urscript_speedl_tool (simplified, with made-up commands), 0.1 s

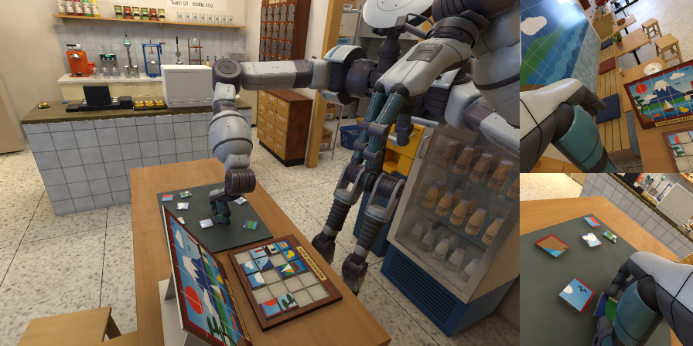R -123 653 841, 0 100 1, -54 0 84, 22, tips 24 28 134, 25 87 135, 9 54 88. L 220 161 421, 0 100 0, 75 0 66, 119, tips 22 14 152, 30 -130 154, 6 -130 154. Base. Camera 666, 2 47 88, 100 -5 0

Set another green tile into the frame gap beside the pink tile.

right: speedl(in_tool([0.002, -0.009, -0.053, 0.00, 0.00, 0.00]), a=5)
right: rq_move(239)
right: set_thumb([0.002, 0.011, -0.007])
right: set_index([0.000, 0.000, 0.000])
right: set_middle([0.000, 0.000, 0.000])
left: speedl(in_tool([0.000, 0.000, 0.000, 0.00, 0.00, 0.00]), a=5)
left: rq_move(0)
left: set_thumb([0.000, 0.000, 0.000])
left: set_index([0.000, 0.000, 0.000])
left: set_middle([0.000, 0.000, 0.000])
set_base([0.000, 0.000, 0.00])
